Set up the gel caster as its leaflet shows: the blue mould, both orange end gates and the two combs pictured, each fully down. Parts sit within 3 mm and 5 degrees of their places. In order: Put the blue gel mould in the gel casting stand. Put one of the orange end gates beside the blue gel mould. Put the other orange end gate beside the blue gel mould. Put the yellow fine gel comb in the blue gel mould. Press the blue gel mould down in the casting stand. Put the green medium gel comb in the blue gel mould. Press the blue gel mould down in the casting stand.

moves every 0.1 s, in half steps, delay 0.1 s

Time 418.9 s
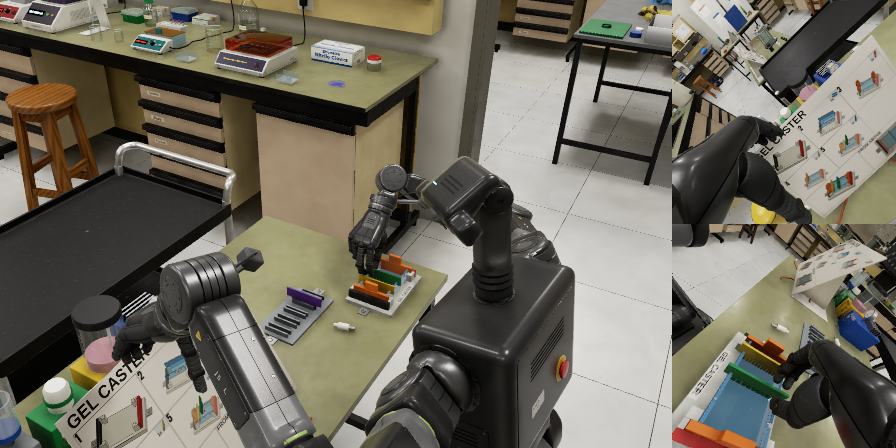C532 R520726565498600492446493416018t515528624i524560625m506561626r490540562l479539559e603702580 L441658411500600500580500440096t515512623i521394624m504394625r487393622l472396602e501648342

R501418498t500488500i500515500m500515500r500500502l500500501
R501412498t499490500i500515500m500514500r500500502
R500418500t500495500i500509500r500500502
R500436500
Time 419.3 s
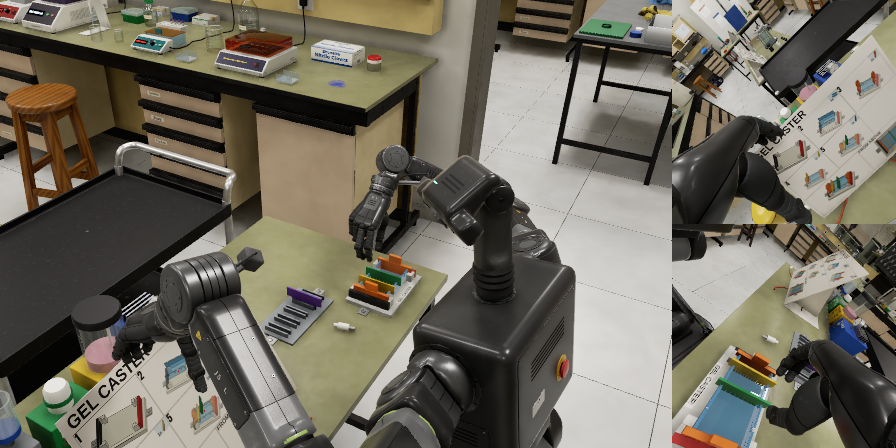C532 R520710565498600492446493416047t515515625i524577626m506577626r490540565l478539560e599696582 L441658411500600500580500440096t515512623i521394624m504394625r487393622l472396602e501648342

R502456501
R502478501
hold
hold
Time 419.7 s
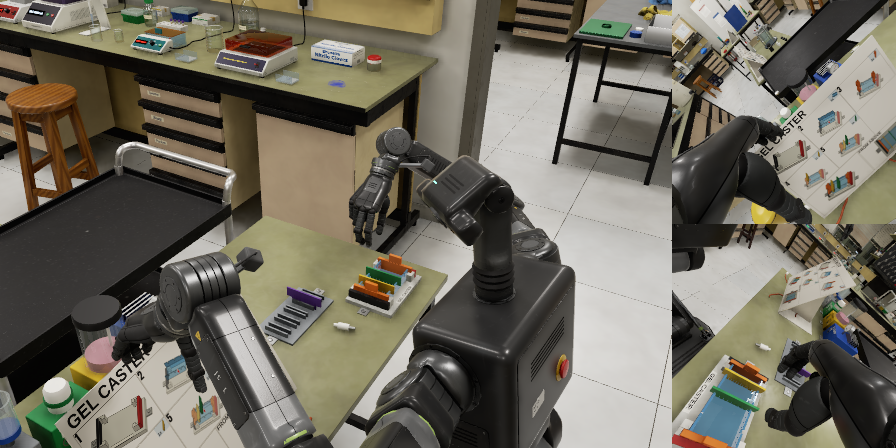C532 R520703565498600492446493416050t515514625i524579625m506579626r490540566l478539560e597694582 L441658411500600500580500440096t515512623i521394624m504394625r487393622l472396602e501648342

hold
hold
hold
hold
